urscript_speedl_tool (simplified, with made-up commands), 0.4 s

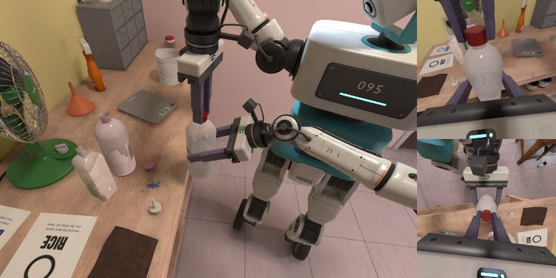R -5 348 439, 0 100 0, -40 0 -92, 30. L -16 475 441, -83 51 21, 25 0 97, 76. Camera 601, 3 71 71, 100 -4 0

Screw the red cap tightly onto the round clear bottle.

right: speedl(in_tool([0.000, 0.000, -0.001, 0.00, 0.00, 0.00]), a=5)
right: rq_move(208)
left: speedl(in_tool([0.000, 0.000, 0.001, 0.00, 0.00, 0.00]), a=5)
left: rq_move(18)
